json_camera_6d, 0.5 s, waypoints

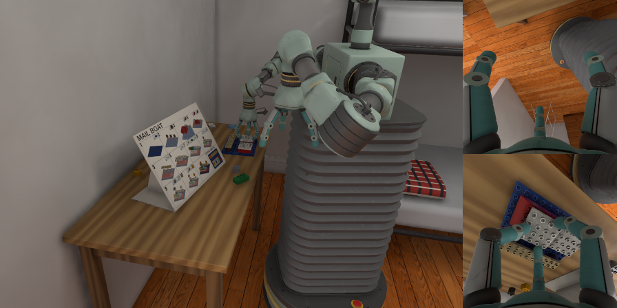R 81 -92 1667, -2 88 48, -17 47 -87, 51, tips 0 -26 144, 34 15 147, -34 15 147. L 155 -49 937, -2 90 44, -2 -44 90, 142, tips 0 82 147, 71 -41 147, -71 -41 147. Base. Camera 714, 2 -90 -44
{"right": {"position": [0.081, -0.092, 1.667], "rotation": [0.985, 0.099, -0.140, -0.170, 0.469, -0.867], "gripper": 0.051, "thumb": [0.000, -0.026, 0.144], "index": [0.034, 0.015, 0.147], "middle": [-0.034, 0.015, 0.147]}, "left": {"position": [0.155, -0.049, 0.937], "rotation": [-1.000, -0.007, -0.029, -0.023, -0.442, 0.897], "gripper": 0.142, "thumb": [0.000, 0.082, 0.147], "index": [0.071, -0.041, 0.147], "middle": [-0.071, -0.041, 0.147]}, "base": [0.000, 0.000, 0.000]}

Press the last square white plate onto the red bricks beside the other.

{"right": {"position": [0.080, -0.083, 1.667], "rotation": [0.985, 0.091, -0.144, -0.170, 0.466, -0.868], "gripper": 0.036, "thumb": [0.000, -0.020, 0.142], "index": [0.013, 0.008, 0.140], "middle": [-0.013, 0.008, 0.141]}, "left": {"position": [0.155, -0.048, 0.937], "rotation": [-1.000, -0.008, -0.029, -0.023, -0.443, 0.896], "gripper": 0.142, "thumb": [0.000, 0.082, 0.147], "index": [0.071, -0.041, 0.147], "middle": [-0.071, -0.041, 0.147]}, "base": [0.000, 0.000, 0.000]}
